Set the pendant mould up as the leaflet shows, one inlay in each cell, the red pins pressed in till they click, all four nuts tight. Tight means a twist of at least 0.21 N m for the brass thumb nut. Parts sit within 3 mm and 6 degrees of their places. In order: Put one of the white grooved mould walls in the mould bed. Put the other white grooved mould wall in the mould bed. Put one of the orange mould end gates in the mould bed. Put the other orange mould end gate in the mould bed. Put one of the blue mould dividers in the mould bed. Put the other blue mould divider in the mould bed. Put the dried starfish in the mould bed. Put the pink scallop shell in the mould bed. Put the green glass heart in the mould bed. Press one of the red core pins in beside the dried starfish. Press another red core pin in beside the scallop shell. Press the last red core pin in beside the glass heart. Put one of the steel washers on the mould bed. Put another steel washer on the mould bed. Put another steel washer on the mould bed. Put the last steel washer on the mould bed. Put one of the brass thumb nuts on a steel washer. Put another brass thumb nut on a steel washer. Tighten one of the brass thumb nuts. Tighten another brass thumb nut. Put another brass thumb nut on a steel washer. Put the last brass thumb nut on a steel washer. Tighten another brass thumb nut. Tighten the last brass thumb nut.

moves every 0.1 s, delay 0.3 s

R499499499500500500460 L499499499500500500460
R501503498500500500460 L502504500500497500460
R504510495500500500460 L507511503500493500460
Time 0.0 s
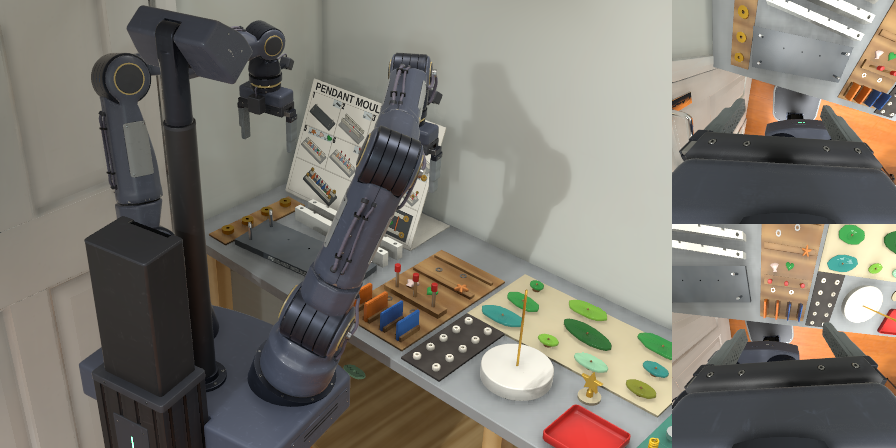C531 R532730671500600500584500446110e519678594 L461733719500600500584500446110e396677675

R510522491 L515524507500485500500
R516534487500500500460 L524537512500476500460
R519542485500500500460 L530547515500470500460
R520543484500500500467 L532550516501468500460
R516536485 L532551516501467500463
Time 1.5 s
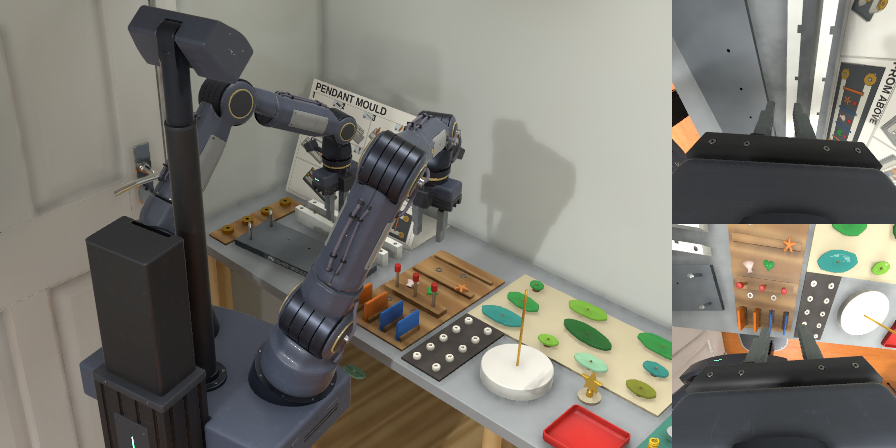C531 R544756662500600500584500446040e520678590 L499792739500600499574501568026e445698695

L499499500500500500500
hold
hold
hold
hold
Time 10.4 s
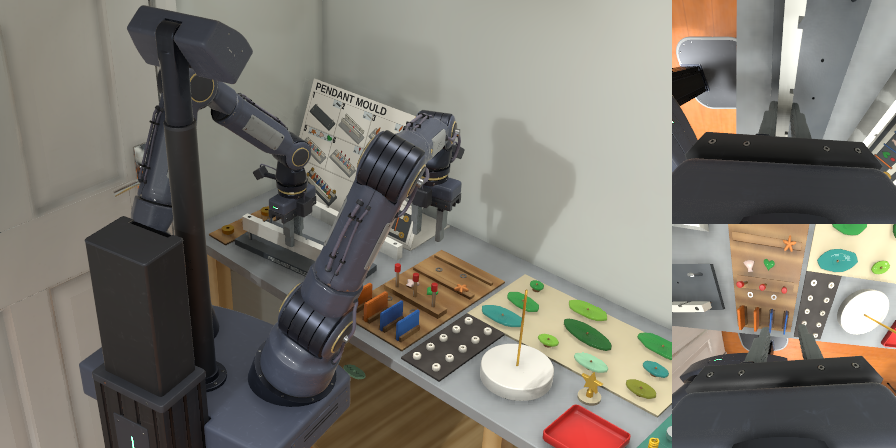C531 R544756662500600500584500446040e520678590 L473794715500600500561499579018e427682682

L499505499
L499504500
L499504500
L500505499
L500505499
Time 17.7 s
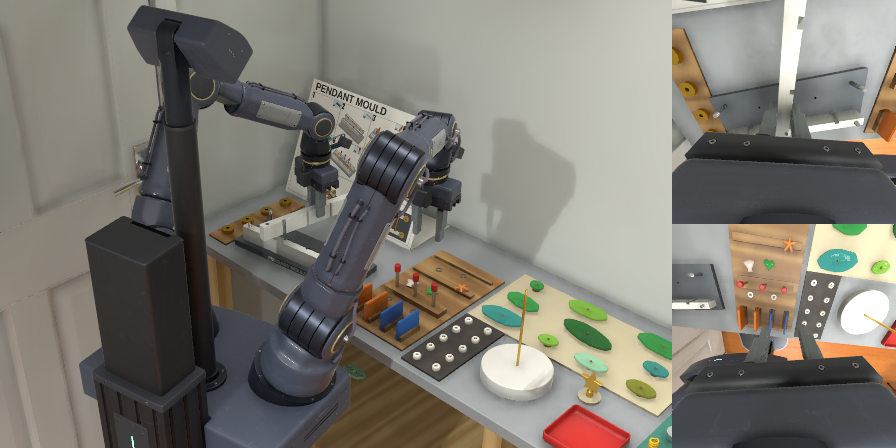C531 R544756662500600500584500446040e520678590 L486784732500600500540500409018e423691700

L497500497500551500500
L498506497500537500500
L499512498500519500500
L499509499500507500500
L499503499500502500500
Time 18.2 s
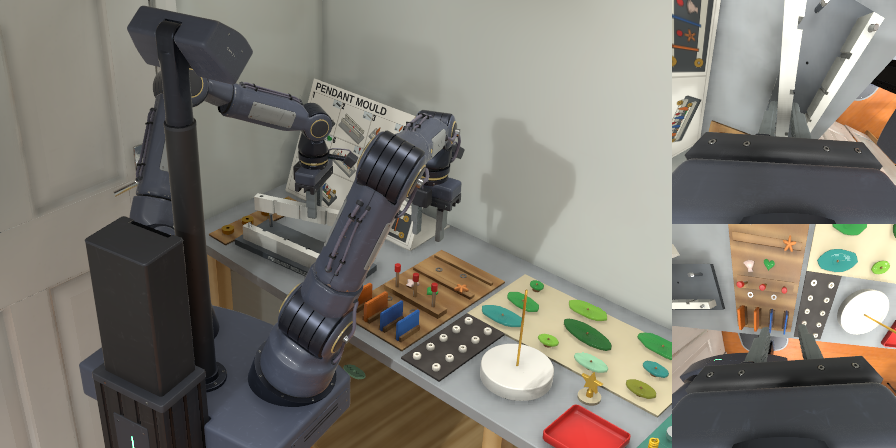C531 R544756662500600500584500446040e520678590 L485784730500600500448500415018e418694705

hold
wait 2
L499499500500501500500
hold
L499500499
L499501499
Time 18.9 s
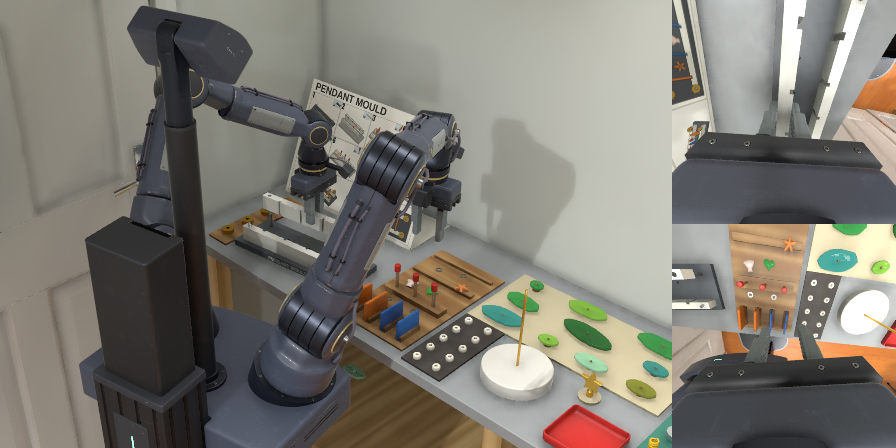C531 R544756662500600500584500446040e520678590 L485788730499600500439499421018e419695706

L499503499
L499504500
L500504500
L500504499
L499504499
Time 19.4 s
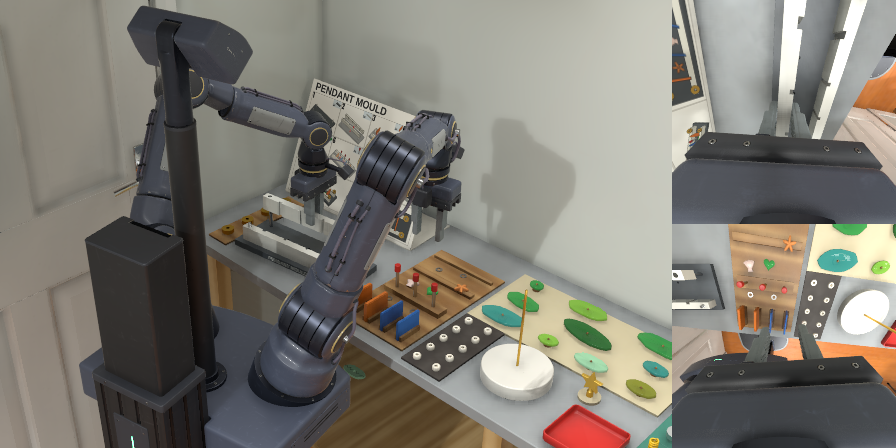C531 R544756662500600500584500446040e520678590 L485789730499600500438499421018e419695706

L499503499
hold
hold
hold
hold
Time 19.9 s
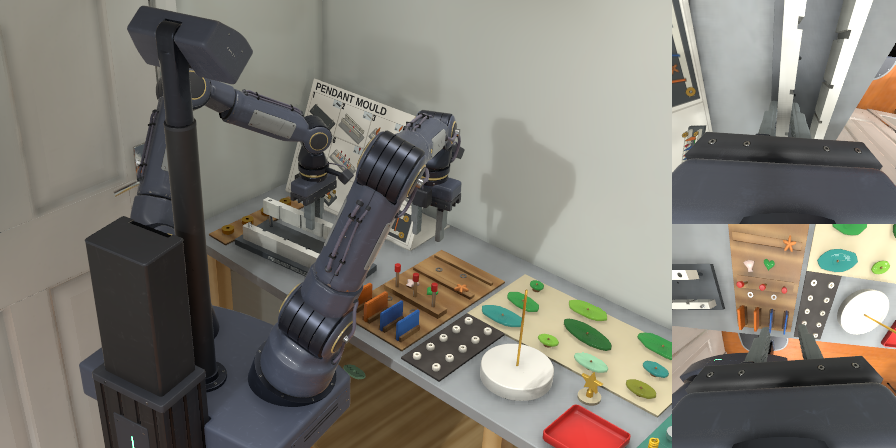C531 R544756662500600500584500446040e520678590 L485791730499600500439499421018e420696707

L500499501
L500500501
L499500500
L498500500
L498500499
hold
L499500498
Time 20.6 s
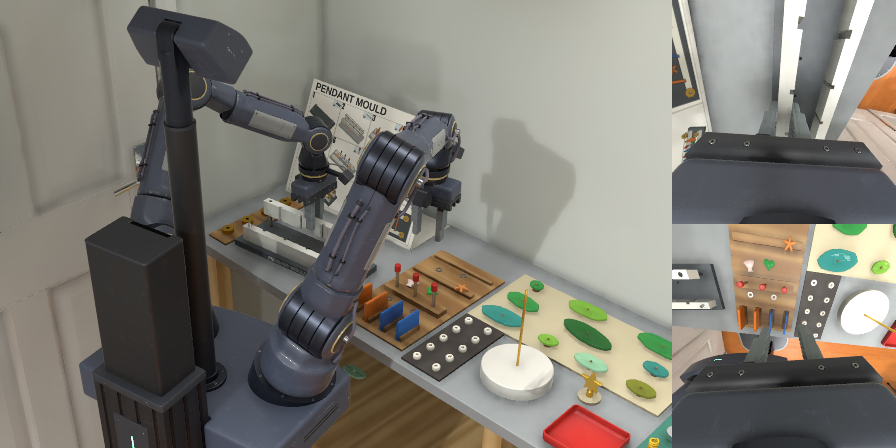C531 R544756662500600500584500446040e520678590 L485792730500600499438499421018e420696707

L500499498
hold
L500499499
L501500500
L500500500
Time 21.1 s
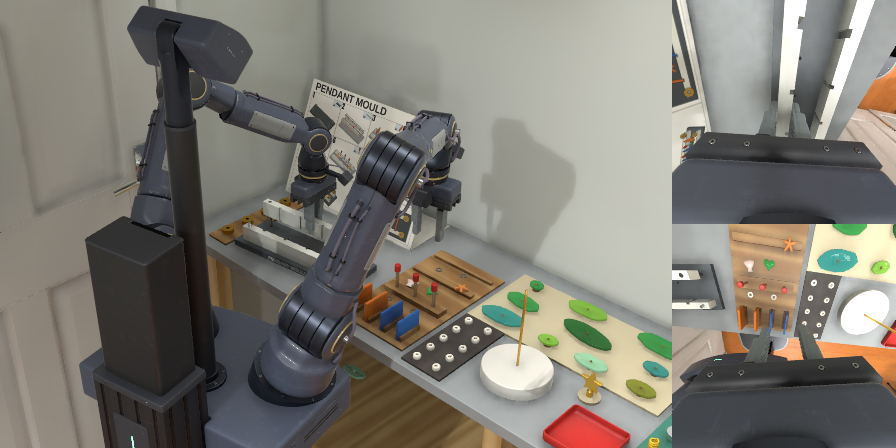C531 R544756662500600500584500446040e520678590 L485792730499600500438499421018e420696707

L499500500
hold
hold
L499499499
hold
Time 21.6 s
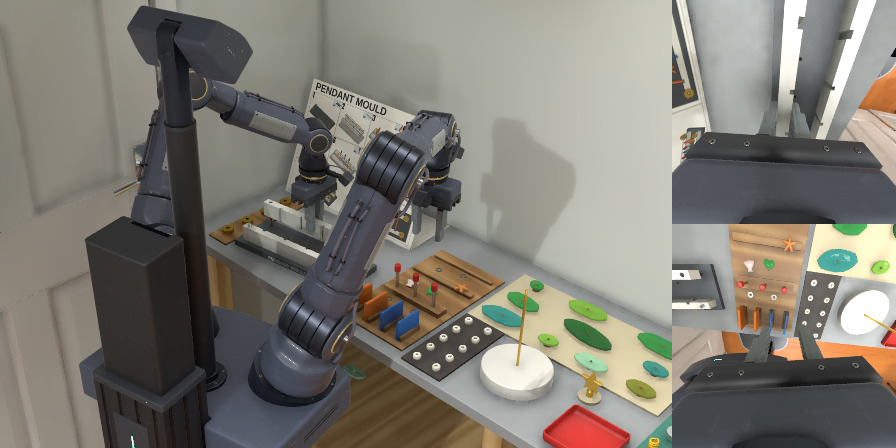C531 R544756662500600500584500446040e520678590 L485793730499600500439499421018e420696707

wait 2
L499500500
L499502500
L499503499
L499504499
L499505499
L499505499
L500505499
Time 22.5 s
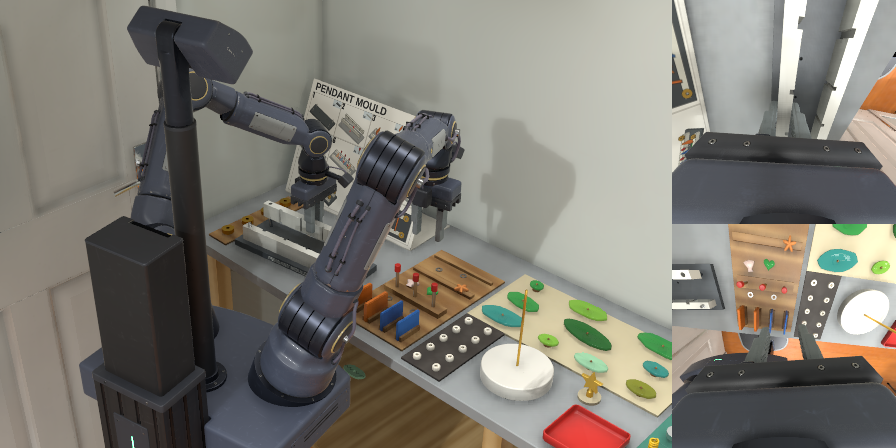C531 R544756662500600500584500446040e520678590 L485794730499600500439499421018e421697707

L500505499
L499505499
L499505500
L499504500
L499504500
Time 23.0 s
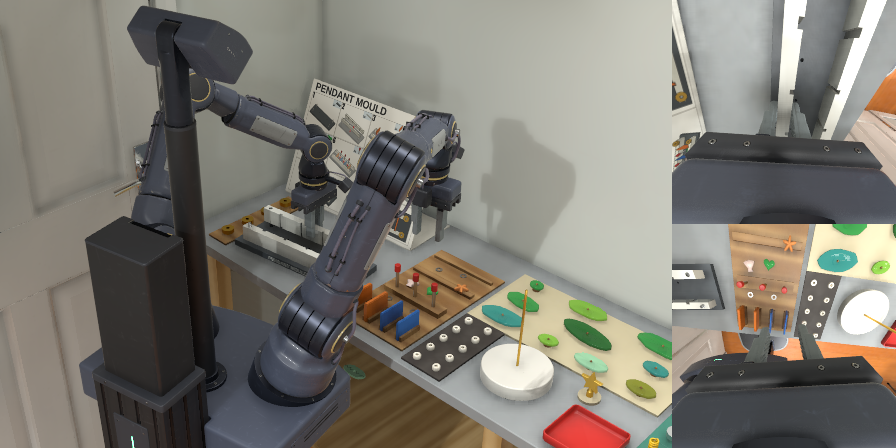C531 R544756662500600500584500446040e520678590 L485797730499600500438499421018e422698708

L499504499
L500503499
hold
hold
L499499499
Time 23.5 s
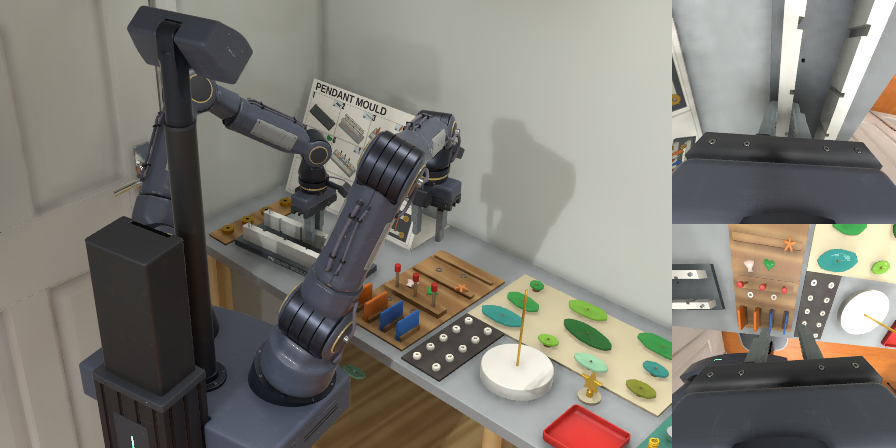C531 R544756662500600500584500446040e520678590 L485800730499600500439499421018e423699709

hold
hold
hold
L499499500500500500510
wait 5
L500500499
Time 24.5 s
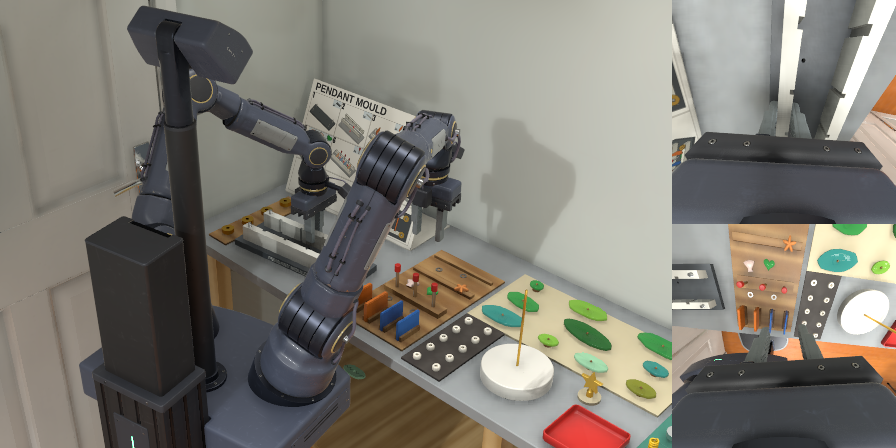C531 R544756662500600500584500446040e520678590 L485800730499600500439499421027e422699709

hold
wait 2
R493506501500501500480 L499494499
R485514504501503500500 L499487499
R473526508501505499500 L500476499
R463536510500507499500 L498468499
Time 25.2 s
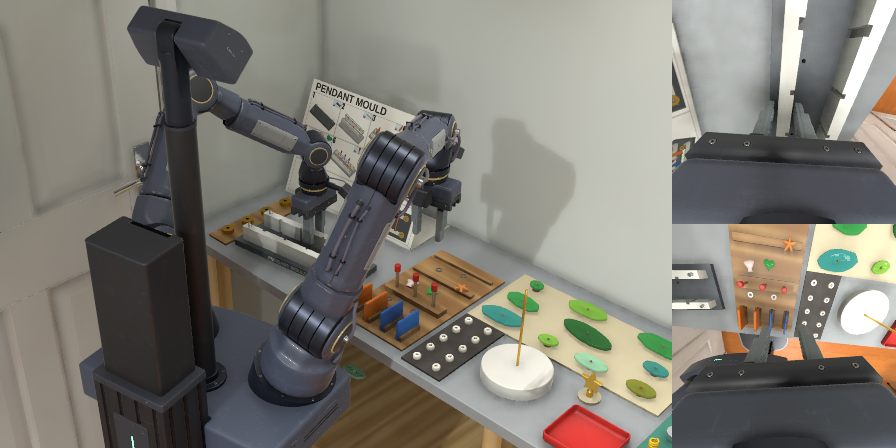C531 R544756662500600500584500445040e520678590 L485800730499600500439499421028e422699709

R457543512500507500500 L490466496500496499500
R456544513500508500500 L479468492500490500513
R457543512501508500500 L464474486500483500500
R460540511501507500500 L452479482500477500500
R468530508501505500500 L444481479500473500500
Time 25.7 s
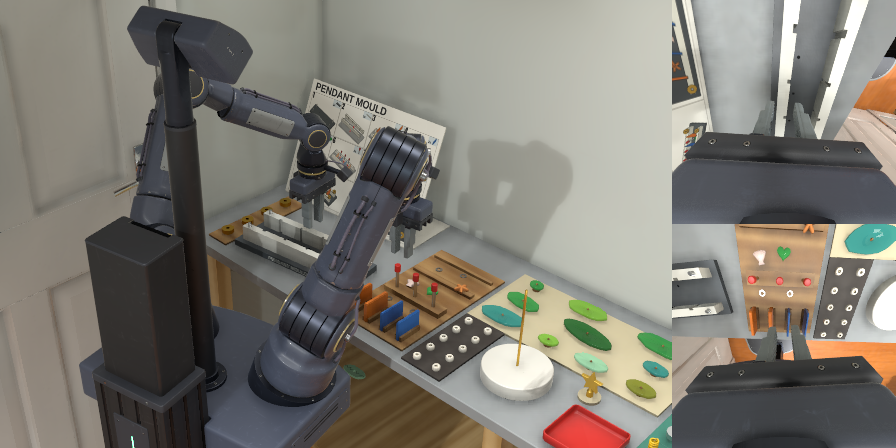C531 R527774667500600500578500437020e522679600 L482786729500600500442500419028e415692703

R479519505500504501500 L442482478499472500500
R490509502 L441482478499472500500
L443483478500472501500
R500499500501500500500 L442483478500471501500
R500499499 L442483478499472501500
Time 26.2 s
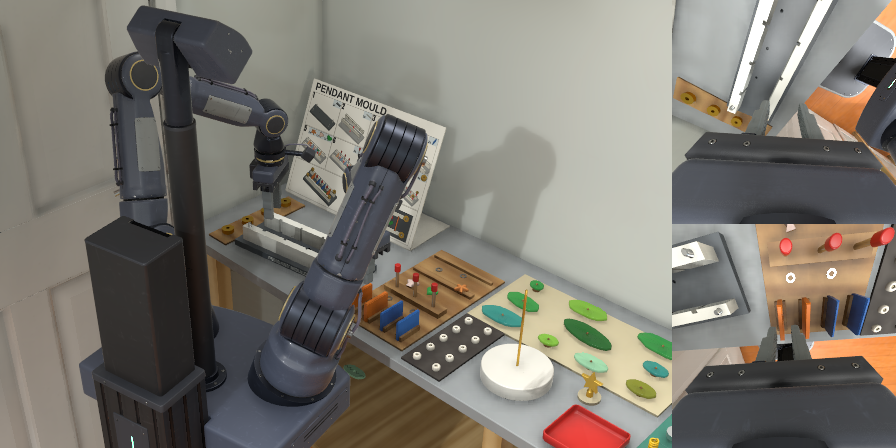C531 R511790672500600499571499429020e523681613 L456775719501600500482500402041e392680682

L441482478499472501500
L442482477500472501500
L441482477500471500500
L443483478499472500500
L444484479499473501500
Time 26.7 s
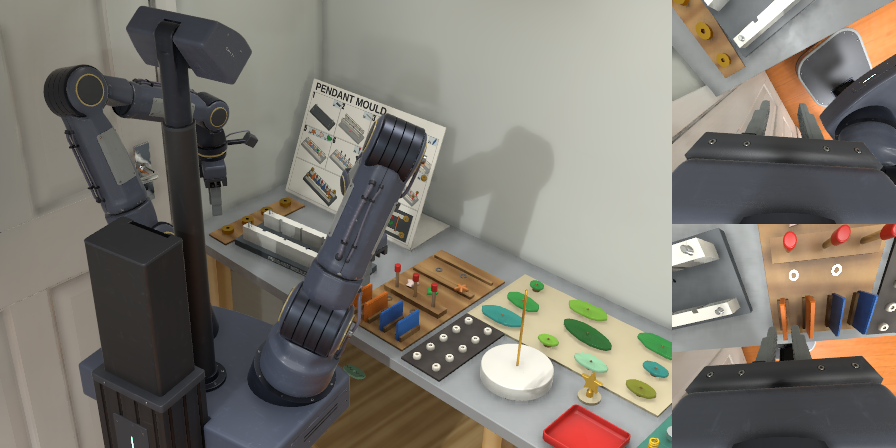C531 R510790672500600500570500429020e523681613 L425766707500600500534500406041e374679651

L447484480499475501500
L461488485499481501500
L474492490500488501500
L487496495500494501500
hold
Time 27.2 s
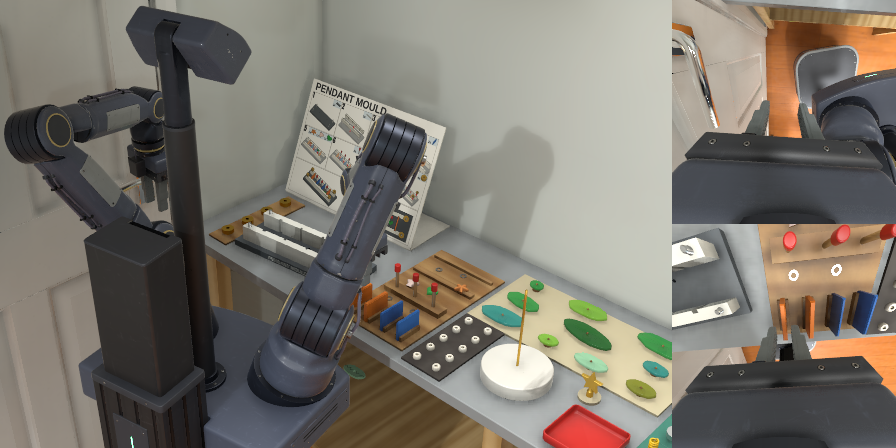C531 R510790672500600500570500429020e523681613 L396758696501600500575499434041e370685624

L499499500
hold
hold
hold
R501500500
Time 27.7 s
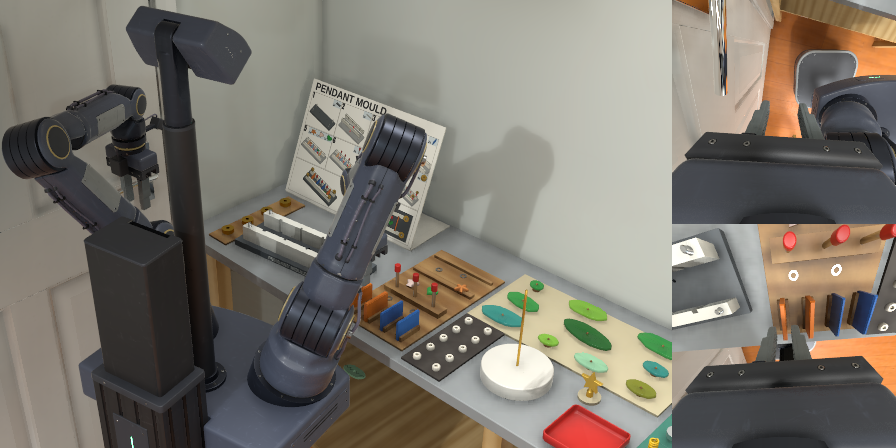C531 R510790672500600500570500429020e523681613 L392757695501600500579499438041e370686621

L501500500
hold
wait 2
R500503499
R500508499
R501512500
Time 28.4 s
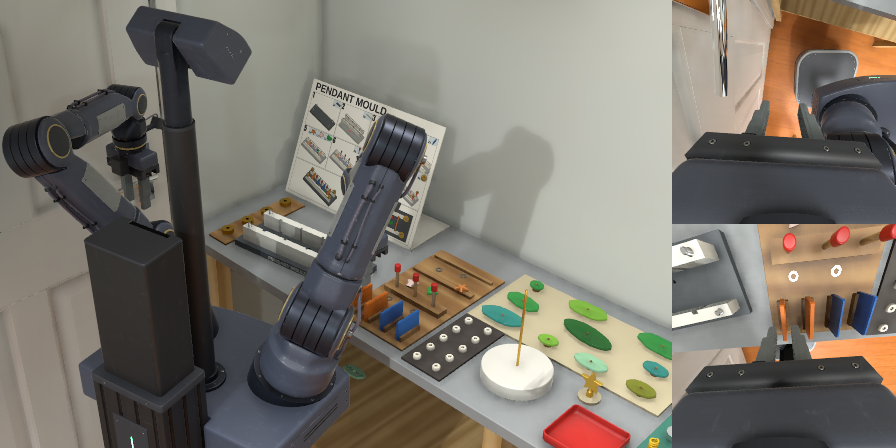C531 R511790672500600500570500429020e523681613 L393757695500600500579500438041e370686621

R501514500
R500515499
R499514499
R500509500
R500505499
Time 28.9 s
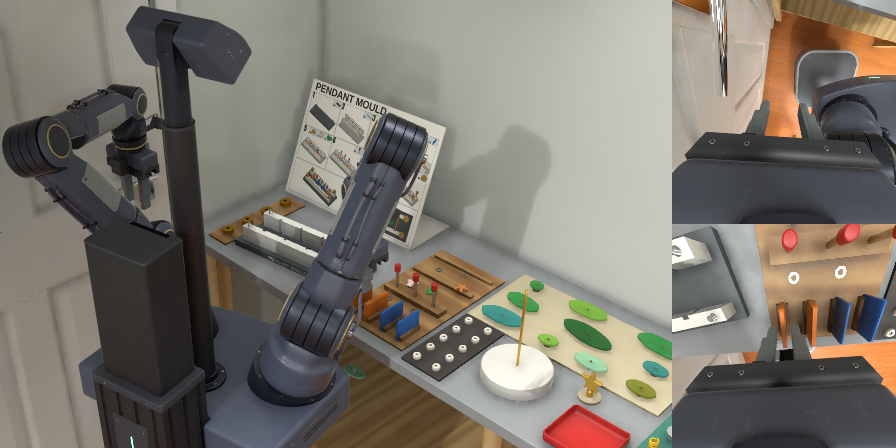C531 R511797672500600500570500429020e524683618 L393757695500600500579500438041e370686621

R500502499
hold
hold
R500500500500500500480
hold
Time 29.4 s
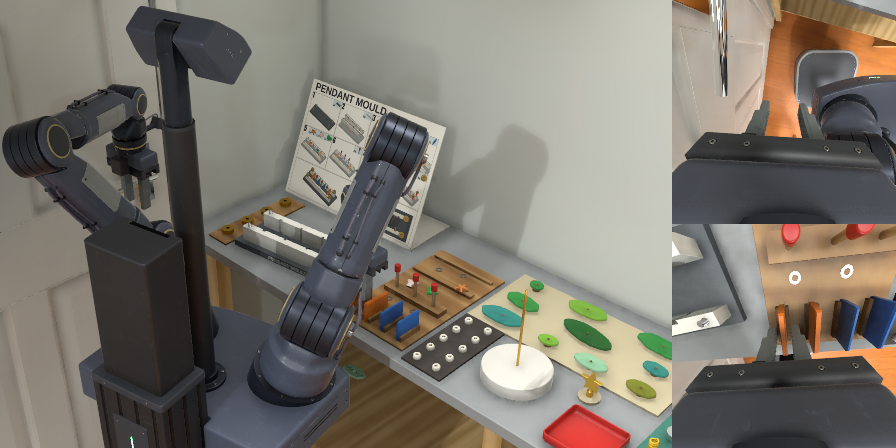C531 R511800672500600500570500429020e524684620 L393757695500600500579500438041e370686621

hold
R500499499
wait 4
R500495499
R500488499
R500478500
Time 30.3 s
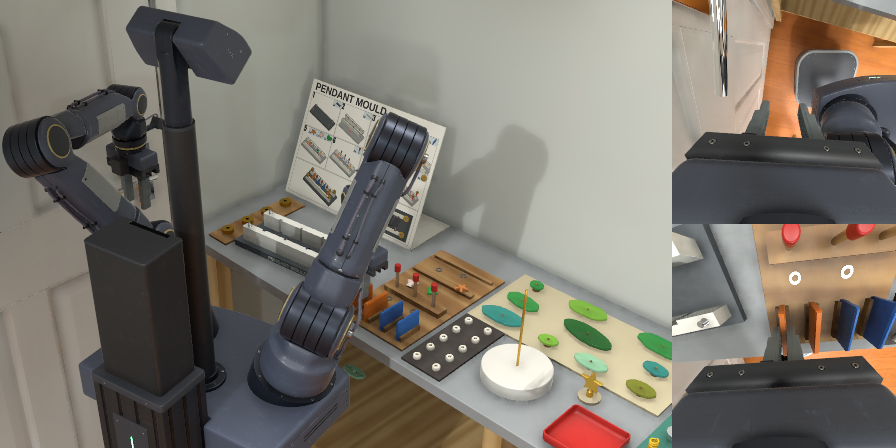C531 R511800672500600500570500429007e524684620 L393757695500600500579500438041e370686621

R499470500
R494469506500499500500
R488473514
R479483526500498500500
R471492537500498500500
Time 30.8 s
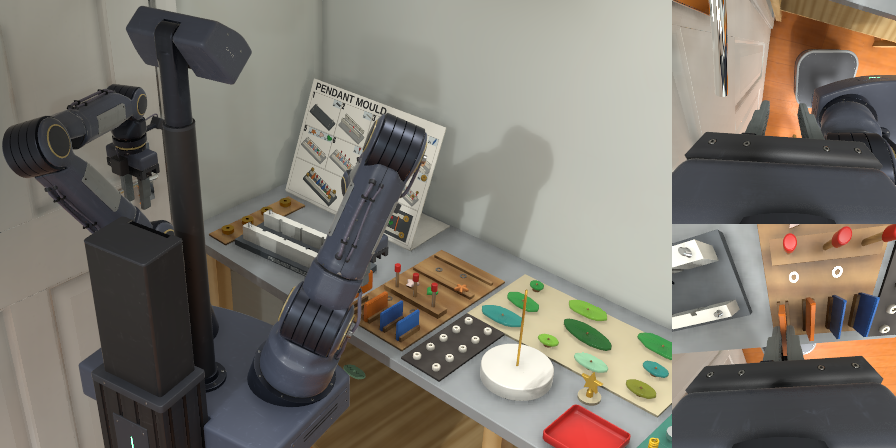C531 R510788673500600500571500429007e522681612 L393757695500600500579500438041e370686621

R465497544500498500500
R463498547500497500500 L500500499
R463499547500497500500
R462499548501497500500
R462499547501498500500e480521542
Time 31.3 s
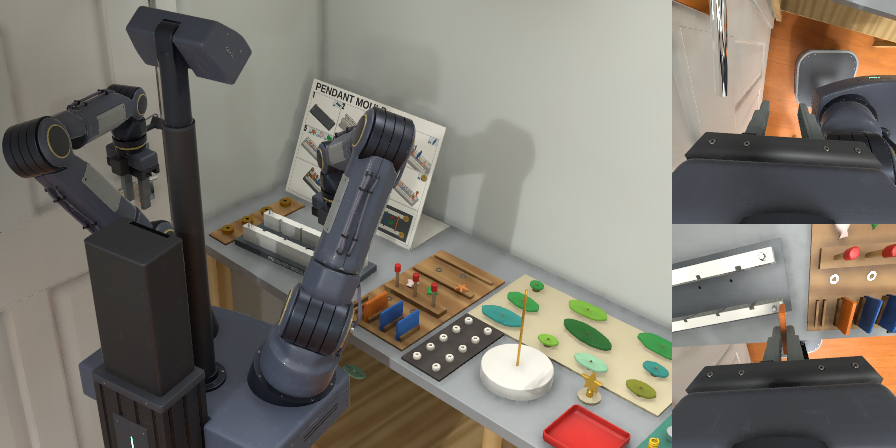C531 R495783693500600500573500432007e517685629 L393757695500600500579500438041e370686621

R463499547501498500500
R463499547501497500500
R463499547501497500500
R463499547501497500500
R466501543
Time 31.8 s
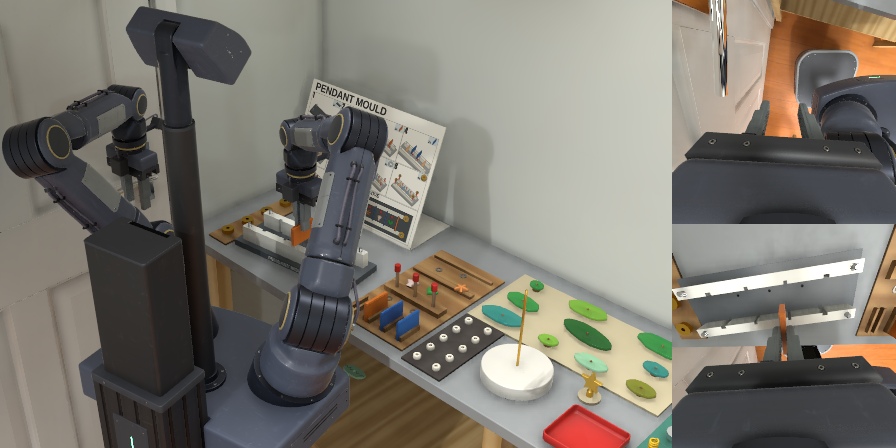C531 R475783718500600499577499436007e505696652 L393757695500600500579500438041e370686621

R477506530501498500500
R489511514
R498508504
hold
hold
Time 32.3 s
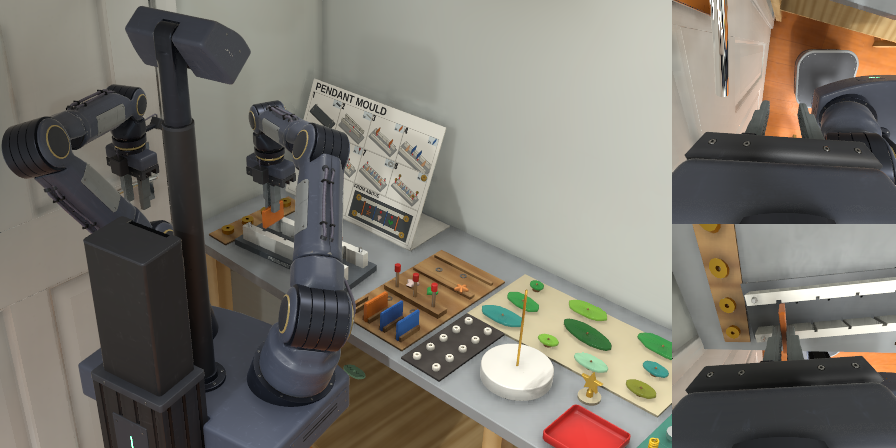C531 R460786737501600499579499439007e490711666 L392757695500600500579500438041e370686621

hold
R500499499
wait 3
R501500499
R501502499
R501503499
R501503499
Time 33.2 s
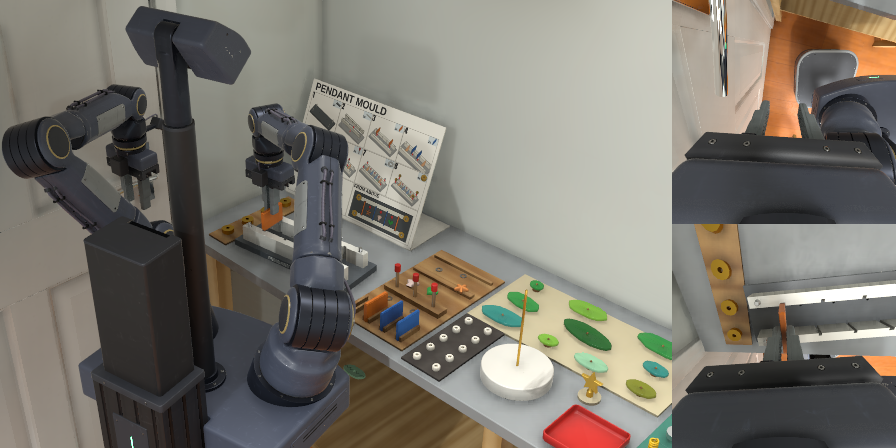C531 R460786737501600500579500439007e490712667 L392757695501600500579499438041e370686621

R501503499
R501502499
R500502499
R500502499
R500503499
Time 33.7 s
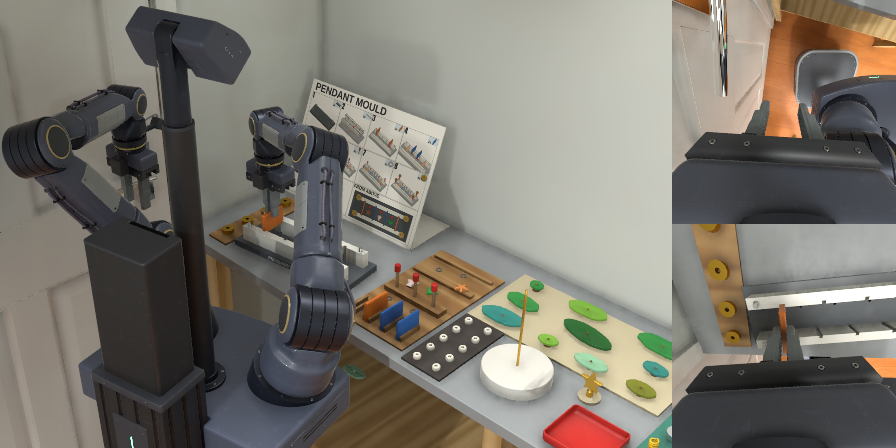C531 R460788737501600500579500439007e490712667 L392757695501600500579499438041e370686621

R501504499
R501505499
R501506499
R500505499
R500505499
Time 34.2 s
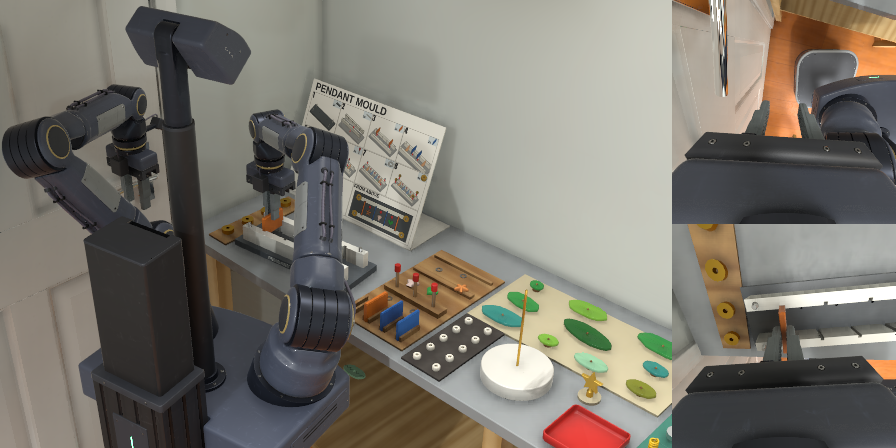C531 R460791737500600500579500439007e490713667 L392757695501600500579499438041e370686621

R500505499
R501505499
R501505499
R500505499
R500505499
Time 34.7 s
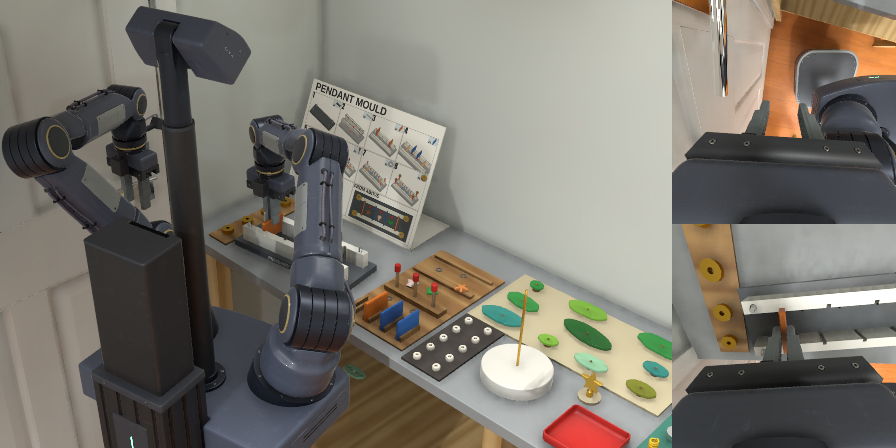C531 R460794737501600500579500439007e490714668 L392757695501600500579499438041e370686621

R500504499
R500505498
R500499499
hold
hold
hold
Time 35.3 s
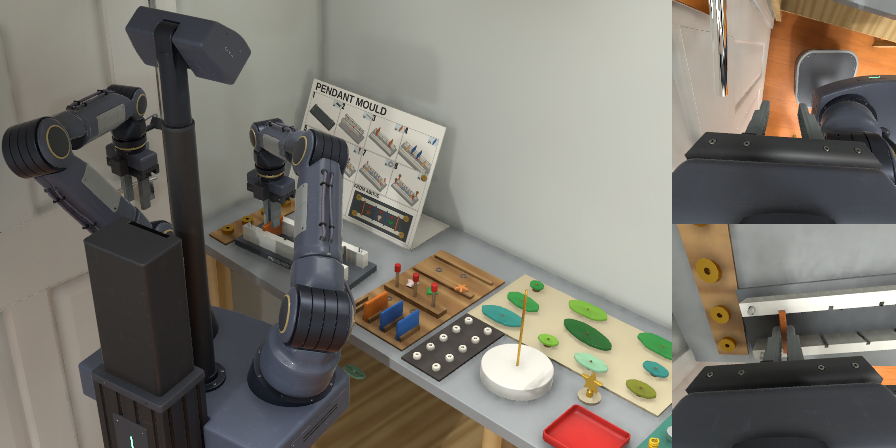C531 R460795737500600500579500439007e490715668 L392757695501600500579499438041e370686621

hold
hold
R500499498500500501511
hold
hold
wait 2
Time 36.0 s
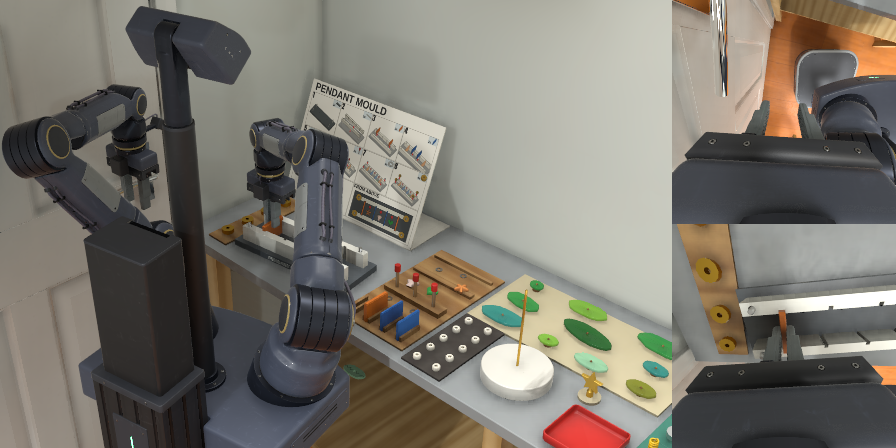C531 R460795737500600500579500439007e491715668 L392757695501600500579499438041e370686621

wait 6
R501499498
hold
hold
hold
R500494499
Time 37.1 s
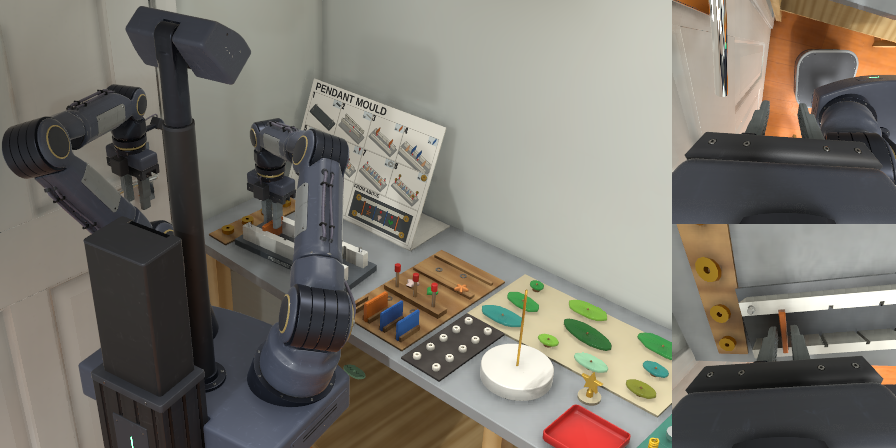C531 R460795737500600500579500439018e491714668 L392757695501600500579499438041e370686621

R500487499
R501478497
R505473493500500500503
R514476483
R523485471500501500500
R532495459500502500500
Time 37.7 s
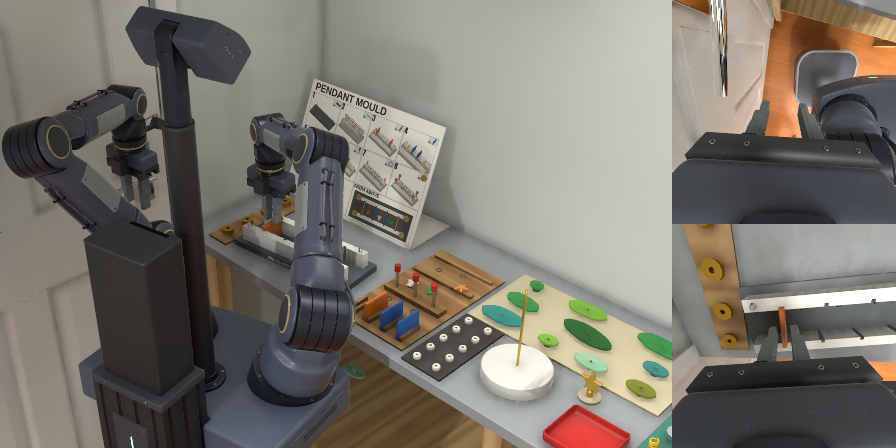C531 R461789737500600500579500439018e491711666 L392757695501600500579499438041e370686621

R536501453500503500500
R539503451500503500500
R540504450500503500500
R539504450e528480462
R539504449499502500500e526483461
